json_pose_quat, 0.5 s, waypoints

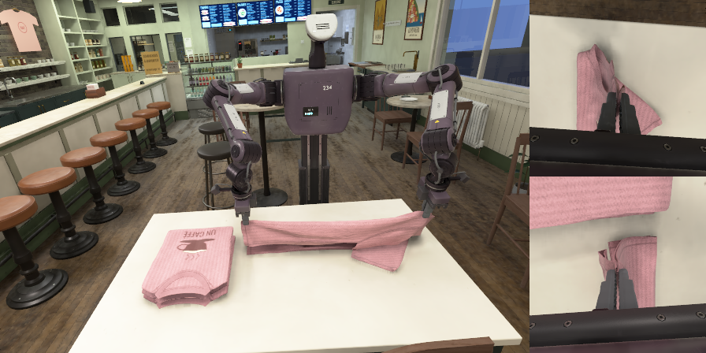R 519 -292 167, -22 -2 -98, -97 -6 22, 3. L 501 330 168, -22 -2 -97, 97 6 -22, 4. Base. Camera 1416 -132 752, -90 -8 -42, -6 100 -7
{"right": {"position": [0.519, -0.292, 0.167], "rotation": [0.081, 0.724, -0.681, -0.074], "gripper": 0.003}, "left": {"position": [0.501, 0.330, 0.168], "rotation": [0.077, -0.679, -0.725, 0.083], "gripper": 0.004}, "base": [0.000, 0.000, 0.000]}

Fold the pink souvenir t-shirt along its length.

{"right": {"position": [0.525, -0.293, 0.165], "rotation": [0.079, 0.725, -0.681, -0.072], "gripper": 0.001}, "left": {"position": [0.506, 0.331, 0.165], "rotation": [0.075, -0.680, -0.726, 0.078], "gripper": 0.001}}
